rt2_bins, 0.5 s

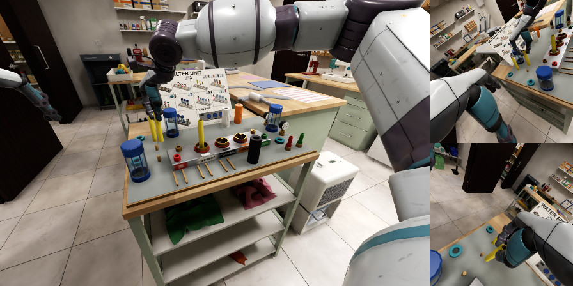R 806 -269 168, 0 0 -100, 100 1 0, 8, tips 21 43 153, 34 71 155, 8 72 154. L 797 50 225, 0 -1 -100, -65 76 -1, 119, tips 21 14 152, 30 -130 154, 6 -130 154. Camera 246 -58 392, 64 -56 -52, -66 -75 0

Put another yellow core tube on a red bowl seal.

0 71 65 147 128 129 130 255 128 128 128 128 128 128 128 128 128 128 128 128 128 128 128 0 128 128 128 128 128 128 128 128 128
